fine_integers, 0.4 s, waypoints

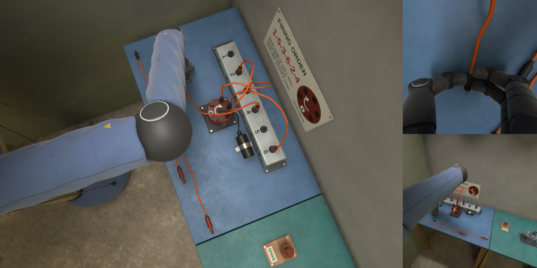R 782 -26 5, -1 3 -100, -99 -13 0, 6, tips 0 -16 157, 15 13 158, -15 13 159. Base. Camera 651 -466 1121, 9 15 -98, 88 -48 0
78225,-2555,516,-23456,20674,343,622,0,-1589,15656,1517,1262,15832,-1517,1305,15877,0,0,0

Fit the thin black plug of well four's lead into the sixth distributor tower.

78151,-3457,6660,-23462,19790,342,0,0,-140,14858,1517,10,15238,-1517,-47,15229,1,2,0
